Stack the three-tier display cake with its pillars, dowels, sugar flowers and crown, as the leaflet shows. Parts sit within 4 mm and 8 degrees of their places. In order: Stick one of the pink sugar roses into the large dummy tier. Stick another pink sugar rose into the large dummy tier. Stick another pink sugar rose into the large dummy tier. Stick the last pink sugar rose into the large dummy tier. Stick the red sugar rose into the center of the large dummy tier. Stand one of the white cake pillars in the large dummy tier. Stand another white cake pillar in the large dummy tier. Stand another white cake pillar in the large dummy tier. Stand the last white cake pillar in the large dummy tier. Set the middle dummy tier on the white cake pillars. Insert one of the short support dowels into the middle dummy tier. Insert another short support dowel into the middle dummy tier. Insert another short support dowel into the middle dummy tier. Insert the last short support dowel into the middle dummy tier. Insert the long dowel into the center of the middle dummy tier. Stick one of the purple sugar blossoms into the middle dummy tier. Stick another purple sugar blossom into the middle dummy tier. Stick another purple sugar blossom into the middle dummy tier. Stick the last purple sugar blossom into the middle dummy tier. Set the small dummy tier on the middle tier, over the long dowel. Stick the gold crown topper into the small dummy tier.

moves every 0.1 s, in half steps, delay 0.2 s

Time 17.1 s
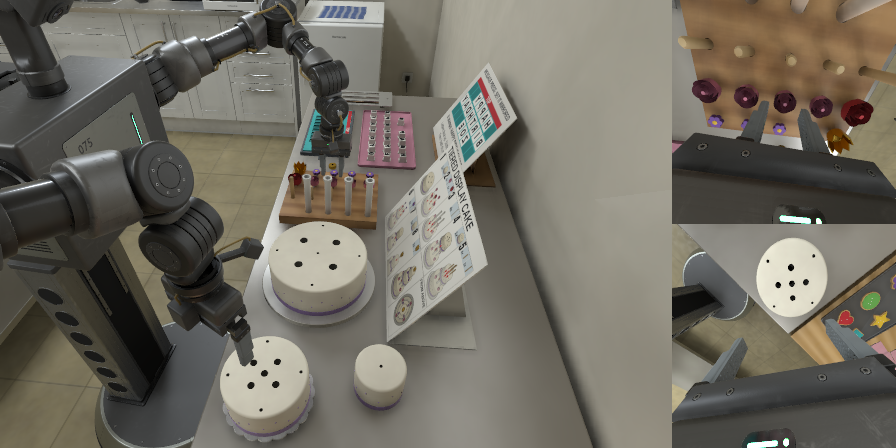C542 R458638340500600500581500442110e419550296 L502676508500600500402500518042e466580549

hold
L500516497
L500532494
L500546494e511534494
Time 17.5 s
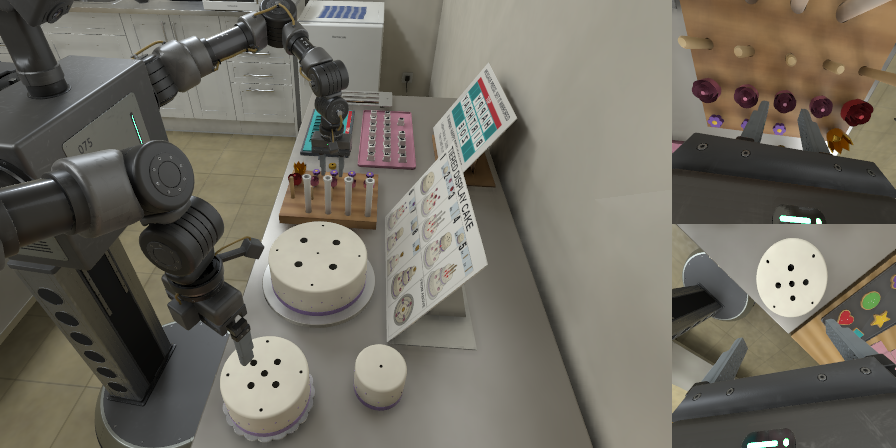C542 R458638340500600500581500442110e419550296 L502677508500600500402500518042e466581549

L500546497e509538497
L499532501e503532503
L499514501
hold
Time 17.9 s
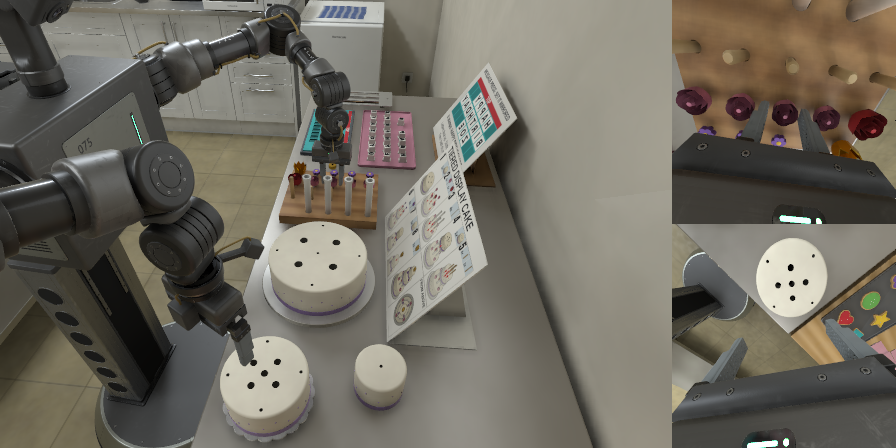C542 R458638340500600500581500442110e419550296 L502685507500600500402500518042e468587548

hold
hold
L500500500500500500497
hold
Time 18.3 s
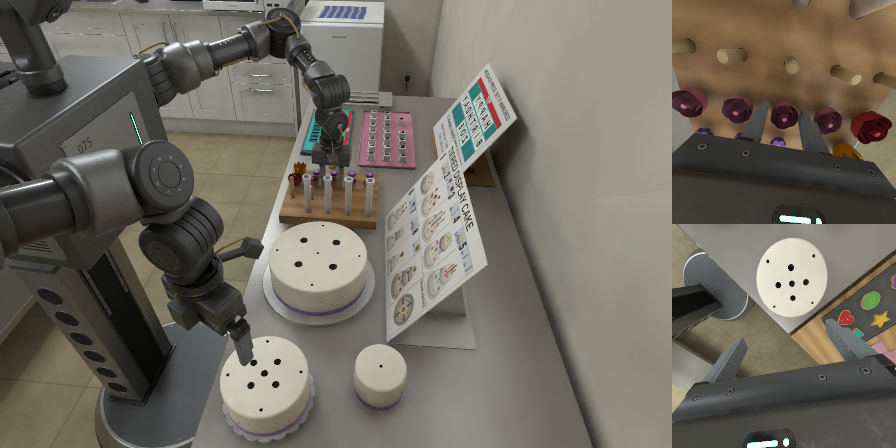C542 R458638340500600500581500442110e419550296 L502685507500600500402500518042e468587549

L500500500500500500497
L500500500500500500497
hold
L500500500500500500497
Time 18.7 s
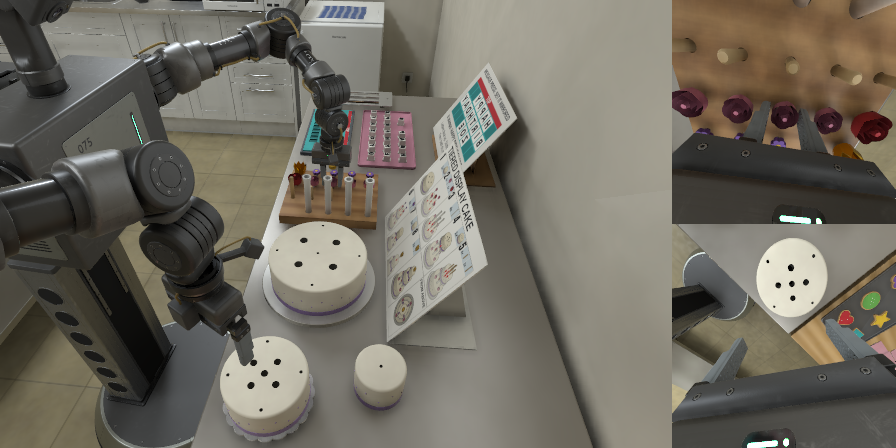C542 R458638340500600500581500442110e419550296 L502685507500600500402500518036e468587549

hold
L500500500500500500497
hold
L500500500500500500497
L500488500
L500468500
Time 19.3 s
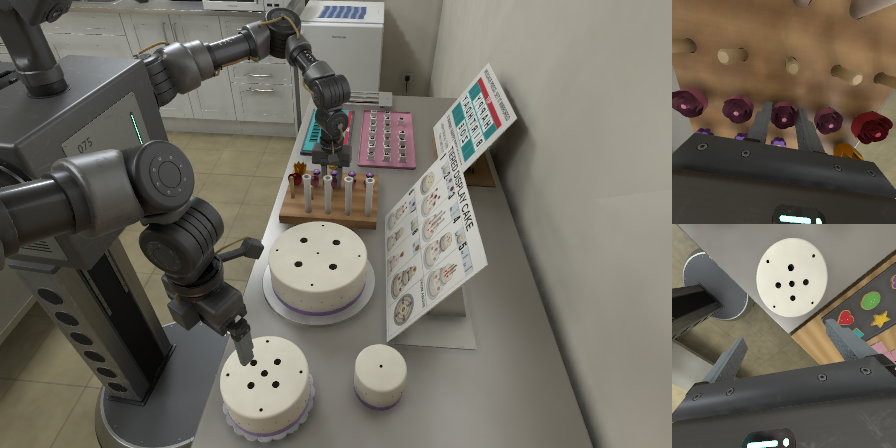C542 R458638340500600500581500442110e419550296 L502685507500600500402500518033e468587549

L499440499
L499414496
L499396490
L497384475e490424487
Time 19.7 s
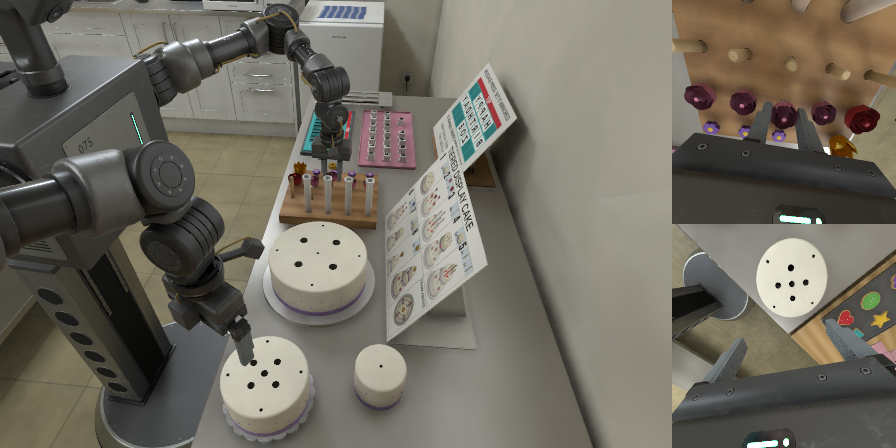C542 R458638340500600500581500442110e419550296 L502676507500600500402500518033e466583550

L495388455e499414467
L493392431e507412451
L491410411e515416432
L488428394e522428420
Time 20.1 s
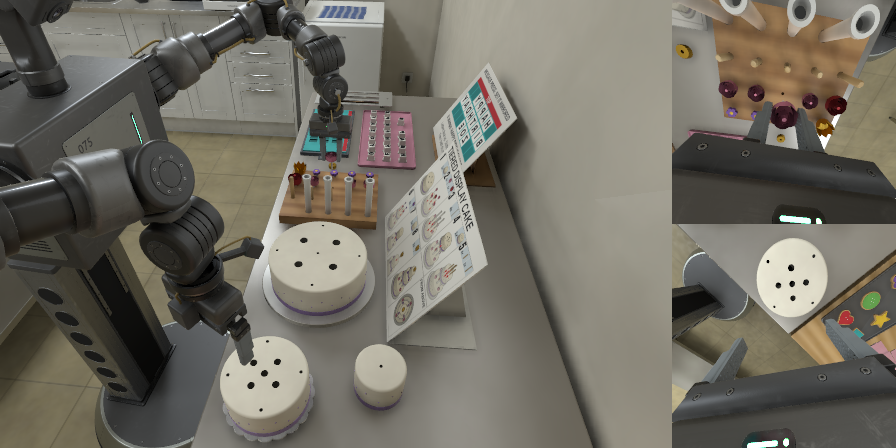C542 R458638340500600500581500442110e419550296 L501653498501600500402501518033e465568546

L488450385e529446410
L487466378e533464405
L487480375
L485490371
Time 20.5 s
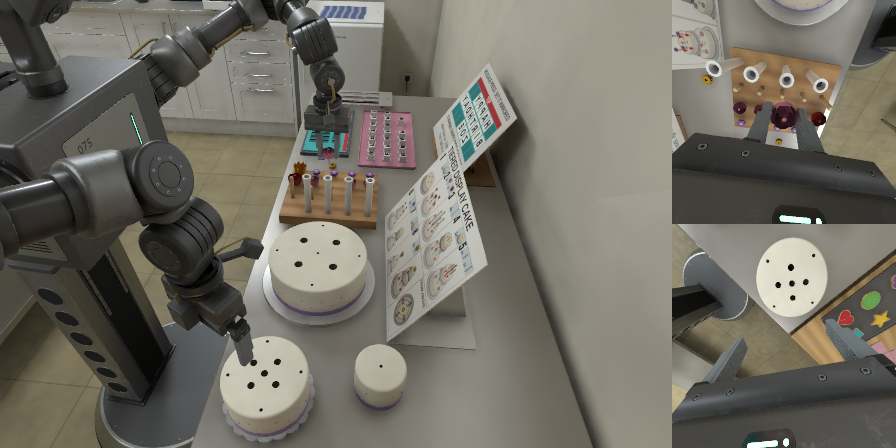C542 R458638340500600500581500442110e419550296 L499644479500600500402500518033e470557530

L485498368
L487506370
L485512371e525502386
L487516373e519506383
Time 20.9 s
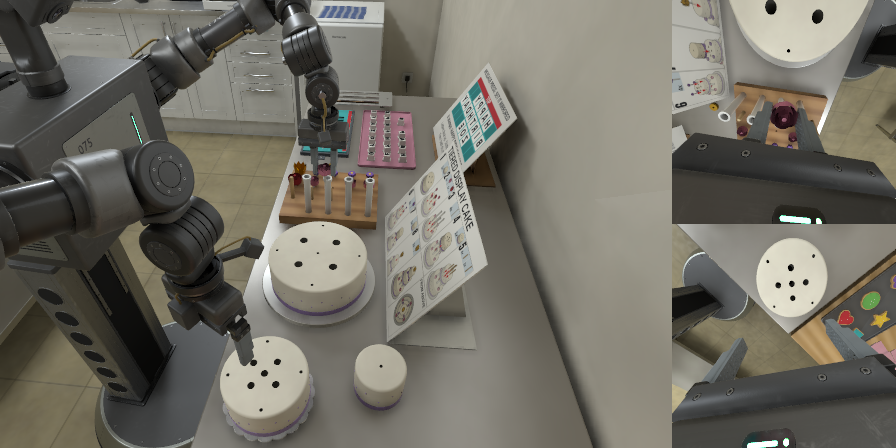C542 R458638340500600500581500442110e419550296 L497643455500600500402500518033e477556510

L485520374e513510380
L485524374e511520380
L487528375e503522381
L487530375
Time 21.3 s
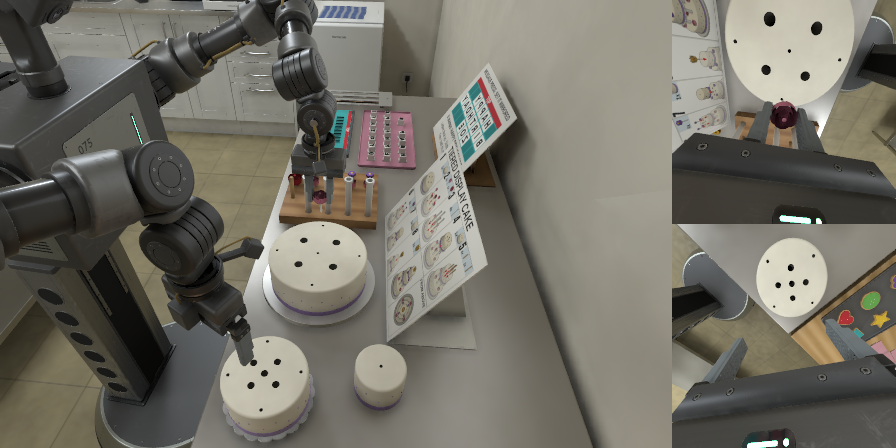C542 R458638340500600500581500442110e419550296 L494647431500600500402500518033e480557488

L487534378
L487536381
L488534394
L491528417
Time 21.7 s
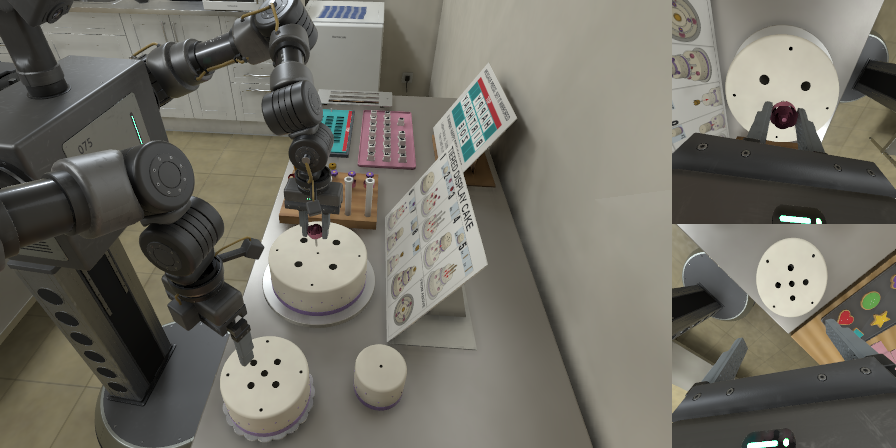C542 R458638340500600500581500442110e419550296 L492653408500600500402500518033e479563465

L495518446
L499508476
hold
hold
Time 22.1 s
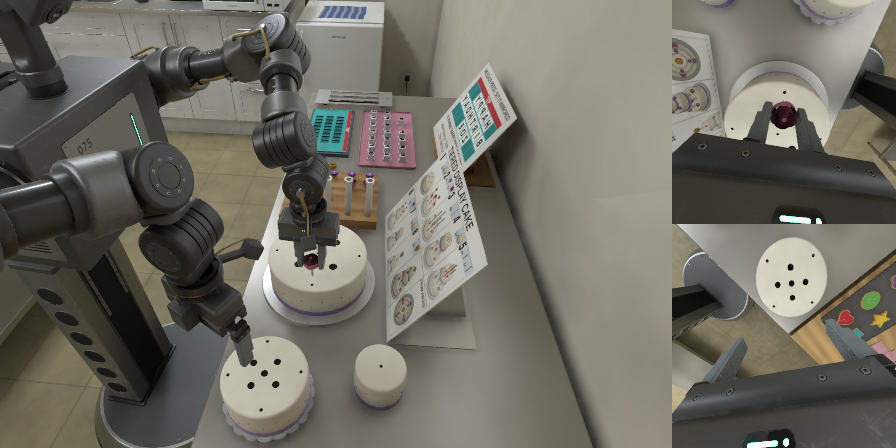C542 R458638340500600500581500442110e419550296 L491657396500600500402500518033e476568453

hold
L497514494
L496528490
L494534491
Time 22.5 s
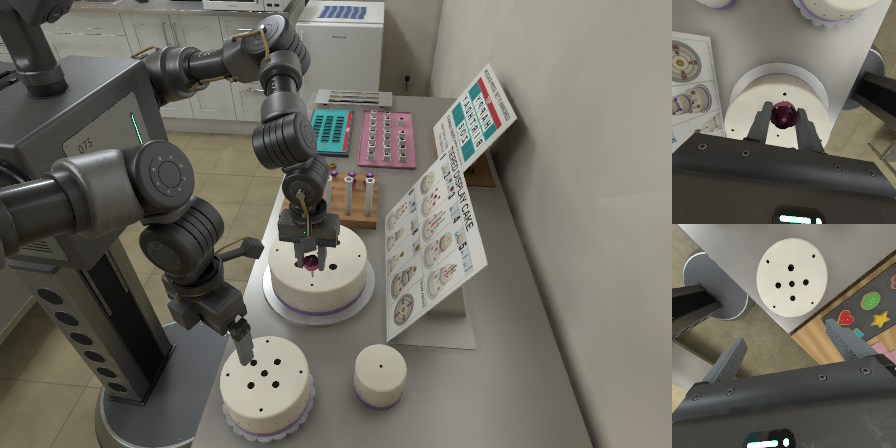C542 R458638340500600500581500442110e419550296 L491658396500600500402500518033e476568453

L497526497
L501528501
L501534501e503518494
L501540501
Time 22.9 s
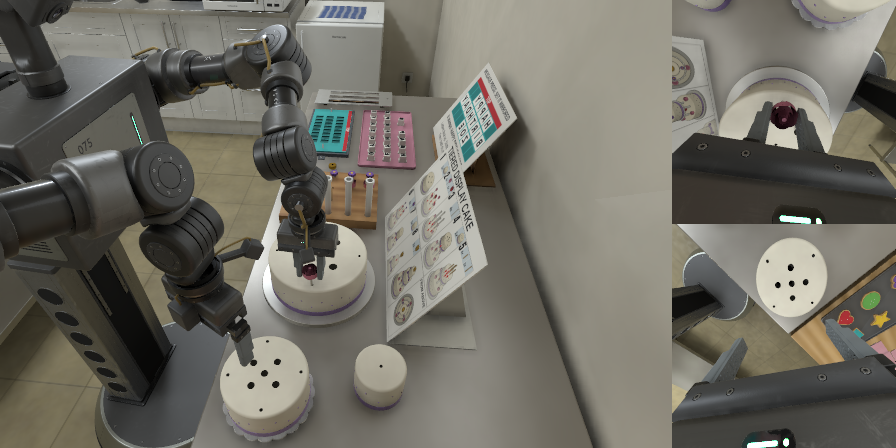C542 R458638340500600500581500442110e419550296 L490664395500600500402500518033e477572451

L500540500
L499528501
hold
hold
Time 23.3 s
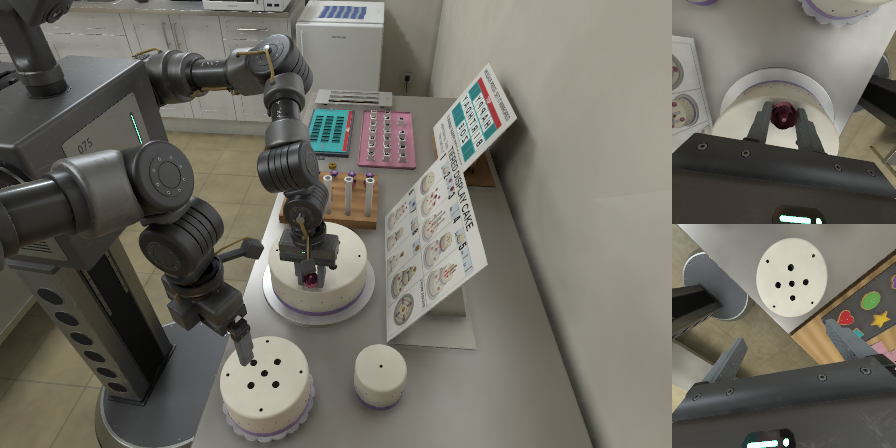C542 R458638340500600500581500442110e419550296 L491671395500600500402500518033e478577451

hold
L499502499501500501509
hold
hold
hold
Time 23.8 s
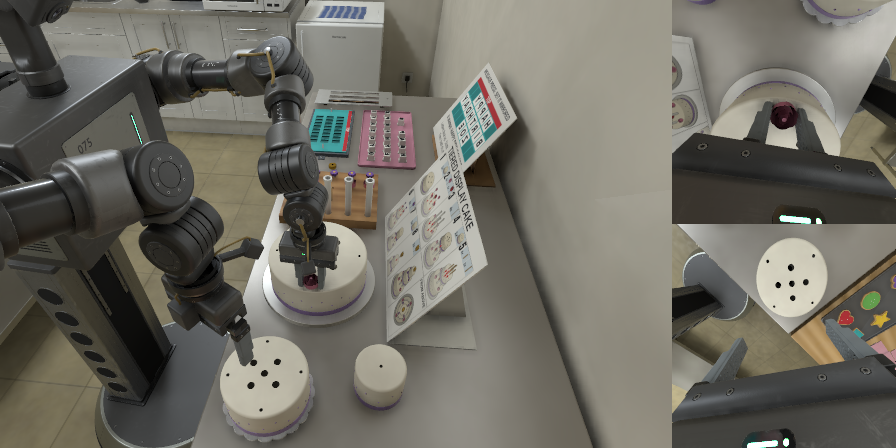C542 R458638340500600500581500442110e419550296 L491671395500600500402500518038e477577450

L499496501
L499478501
L500458503
L503440506
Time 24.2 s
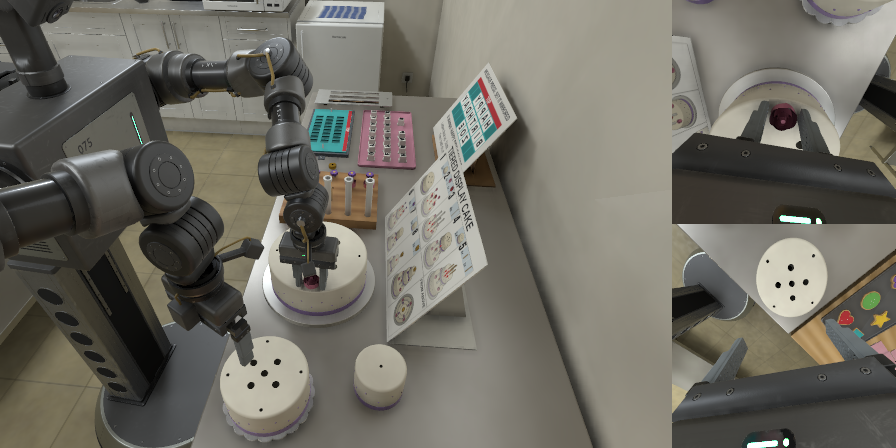C542 R458638340500600500581500442110e419550296 L490670395500600500402500518042e477576450

L506436517
L511438545
L519448579e515452581
L526458609e522458608
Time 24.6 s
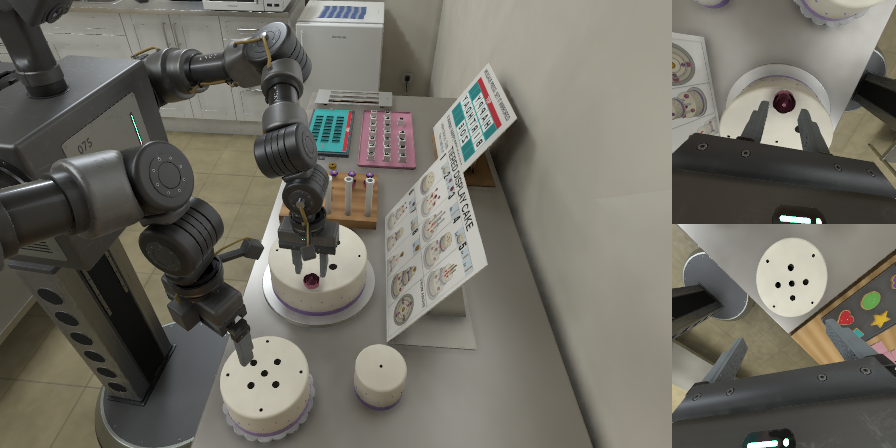C542 R458638340500600500581500442110e419550296 L491659398500600500402500518042e477569455

L529466623e521464617
L530474627e516472622
L532480626500500500500e509478617
L530486625e504484617
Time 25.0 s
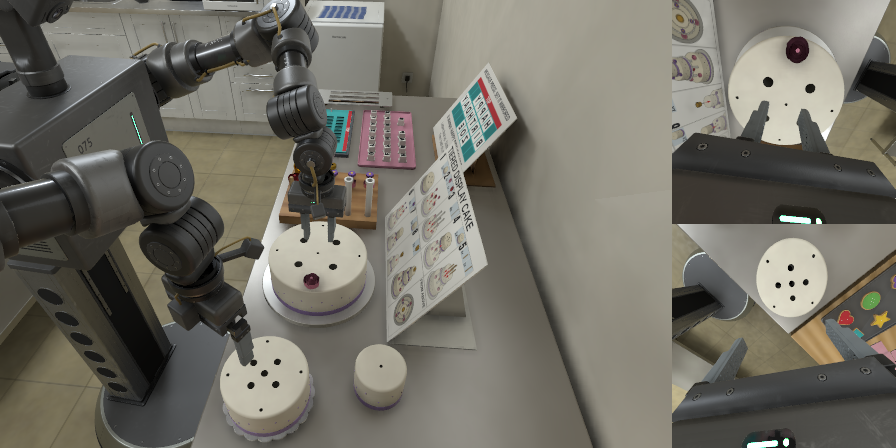C542 R458638340500600500581500442110e419550296 L496652419500600500402500518042e481562476

L529490626e499490613
L530494627e494492610
L530498627e490498606
L532502626e485502602
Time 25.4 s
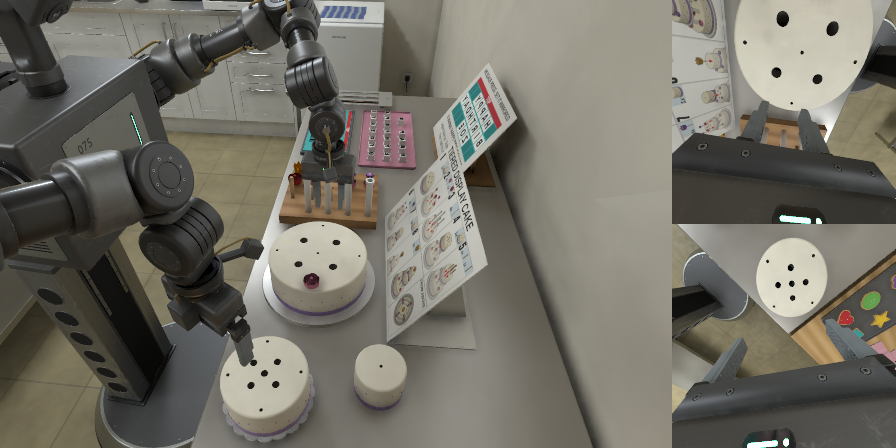C542 R458638340500600500581500442110e419550296 L502650443500600500402500518042e481559498

L530506627e481506600
L530512627e478510597
L530518625e478516589
L530526625e478520583
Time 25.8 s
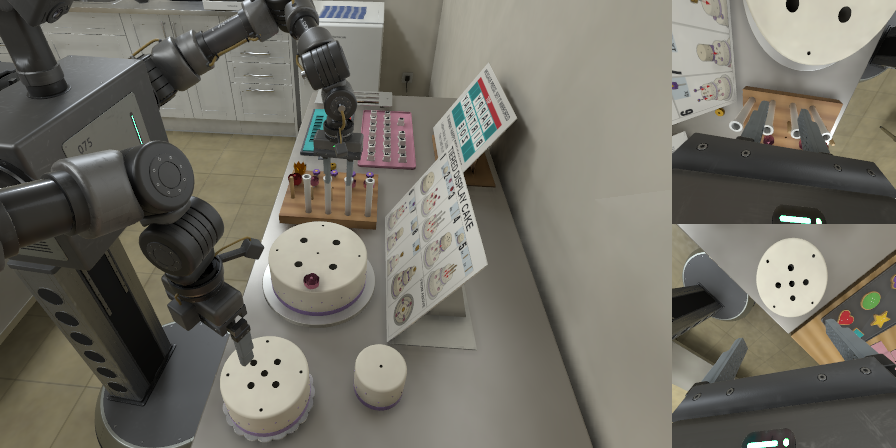C542 R458638340500600500581500442110e419550296 L507651467500600500402500518042e477560517

L530534622e478524575
L529546618
L528558610e487552564
L522576596e494566554
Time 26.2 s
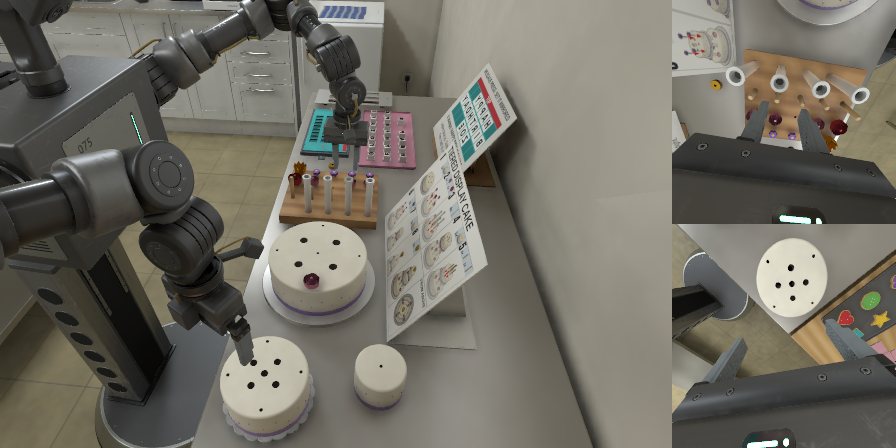C542 R458638340500600500581500442110e419550296 L512657490500600500402500518042e473565531

L517590576e500576542
L511588548e503572528
L506570523e504558516
L503538506
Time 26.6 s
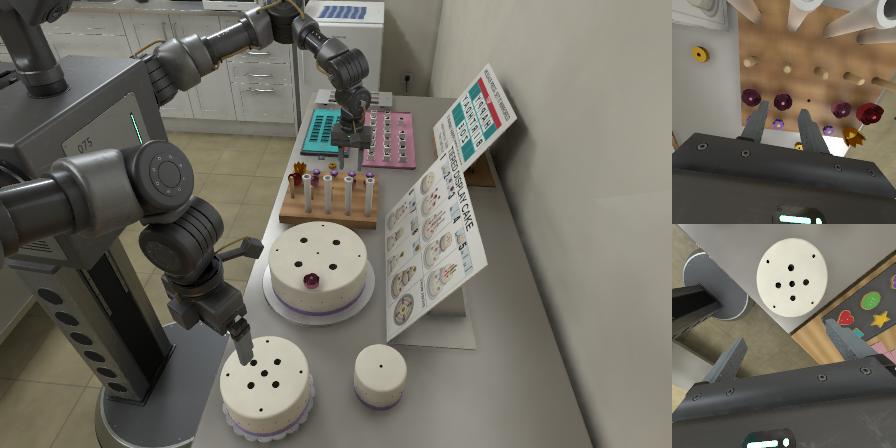C542 R458638340500600500581500442110e419550296 L516672505500600500402500518042e472578540

hold
hold
hold
hold
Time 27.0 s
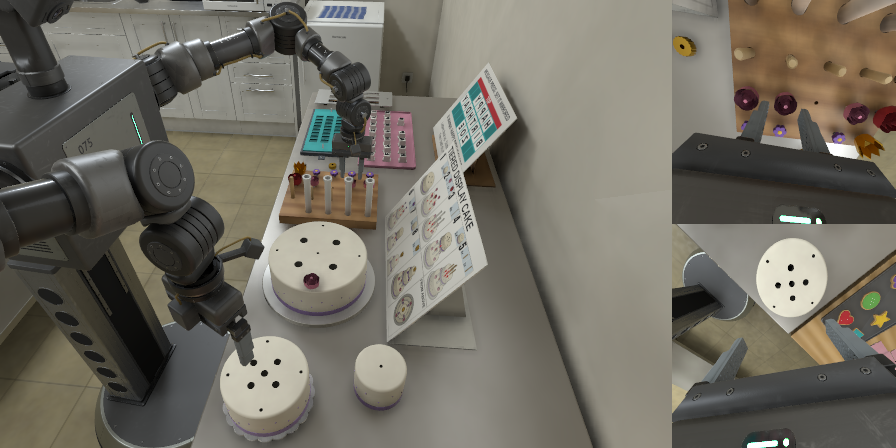C542 R458638340500600500581500442110e419550296 L516677506500600500402500518042e473582540

L499516499
L497532497
L497544497
L500542500
L500530500
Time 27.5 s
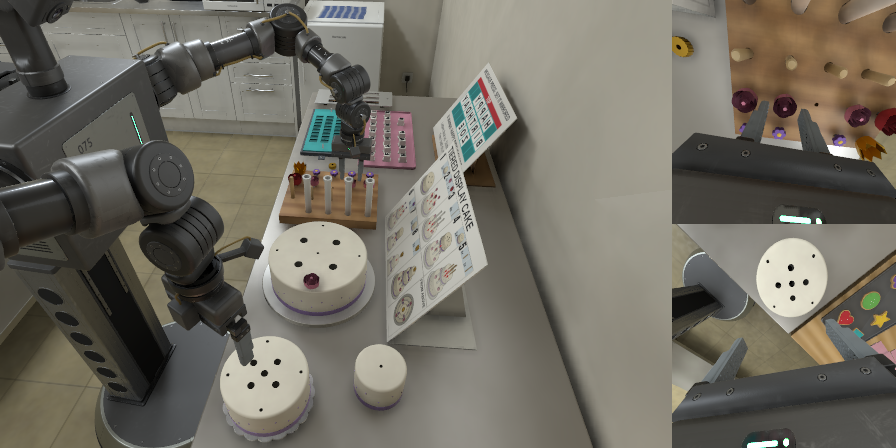C542 R458638340500600500581500442110e419550296 L516681505500600500402500518042e474585540

hold
hold
hold
hold
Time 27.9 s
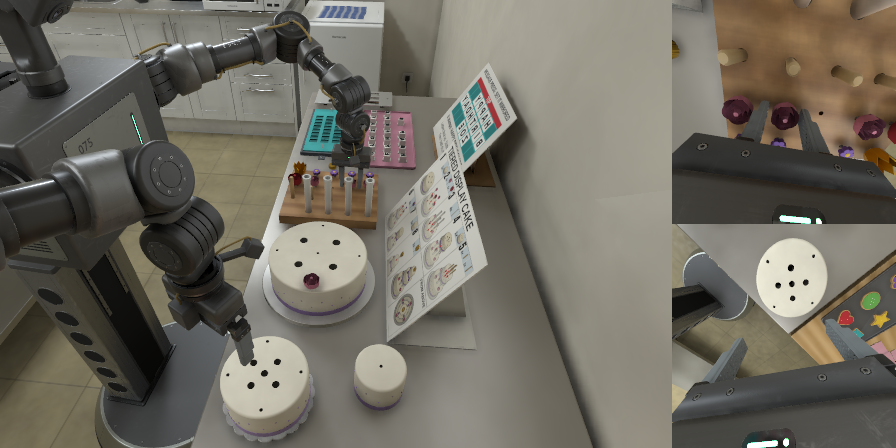C542 R458638340500600500581500442110e419550296 L516686505500600500402500518042e474587539

hold
L500500500500500500497
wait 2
L500500500500500500497
hold
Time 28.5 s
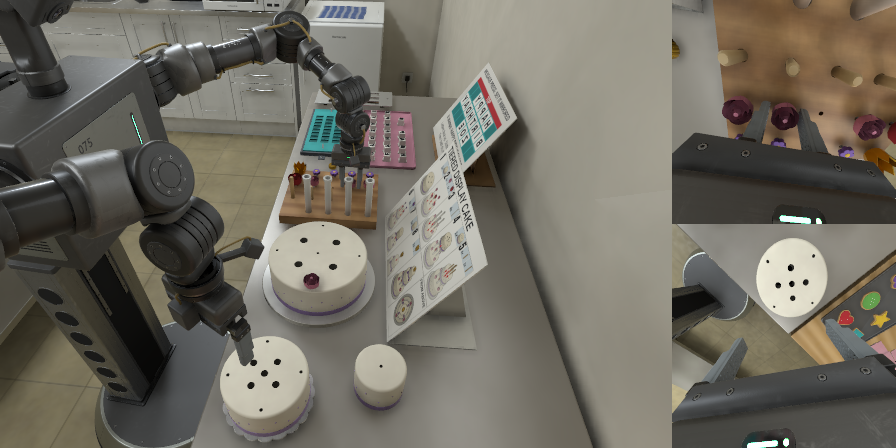C542 R458638340500600500581500442110e419550296 L516686505500600500402500518039e474587539

L500500500500500500497
hold
L500500500500500500497
hold
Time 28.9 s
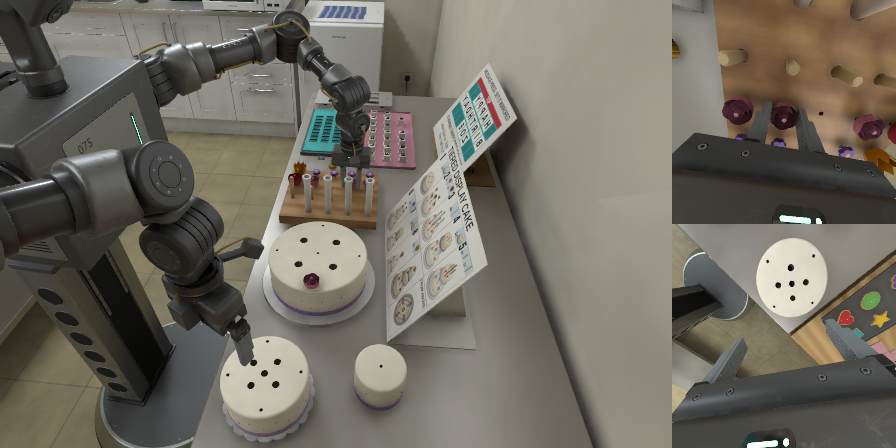C542 R458638340500600500581500442110e419550296 L516686505500600500402500518033e474587539

L500500500500500500497
L500488500
L500470500
L500444500
L499422499
L497402491e487440501
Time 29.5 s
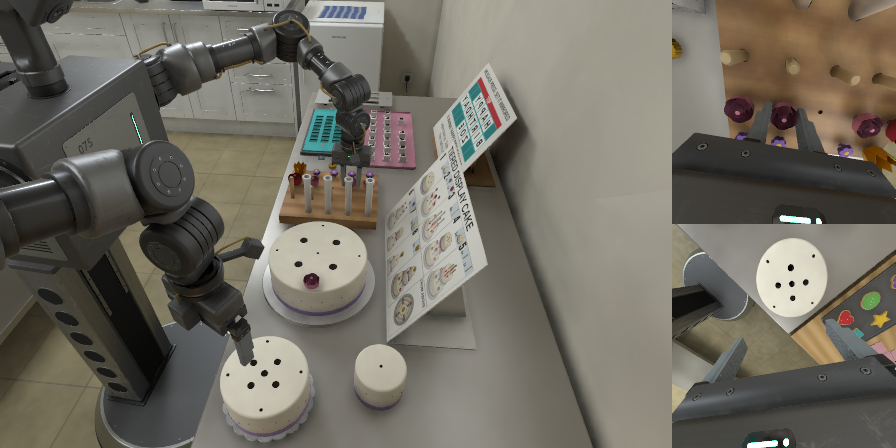C542 R458638340500600500581500442110e419550296 L516682505500600500402500518033e473584540

L499390479e490432490
L500390460
L500396441
L500412421e509432441
